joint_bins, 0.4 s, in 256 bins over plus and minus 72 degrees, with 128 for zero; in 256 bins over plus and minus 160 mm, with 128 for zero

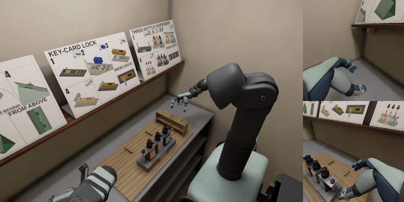R joints 141 87 56 96 61 -35 -62, 452 -364 236, -11 63 -77, 99 16 0, 70, tips 12 -2 105, 20 81 106, 5 80 106, -8 34 55. L joints 153 37 22 136 66 36 87, 495 341 226, 75 -17 -64, -21 -98 1, 47, tips 12 -9 104, 20 -69 105, 6 -69 105, -8 -34 55. Torso joints 748. Base. Camera 19 384 866, 54 -63 -56, -76 -65 -1

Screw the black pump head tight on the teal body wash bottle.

done
